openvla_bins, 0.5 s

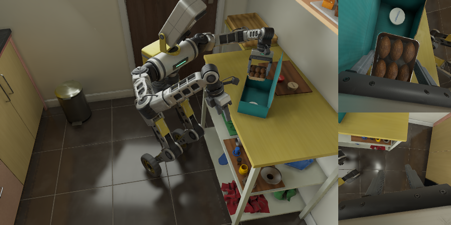R 227 9 1082, 36 72 59, 41 44 -80, 50. L 489 -223 1440, -7 89 45, -95 -20 25, 89. Base. Camera 1043, -4 -70 -72

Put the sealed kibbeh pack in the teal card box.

128 128 128 128 128 128 115 125 174 119 128 132 133 203 128 128 128
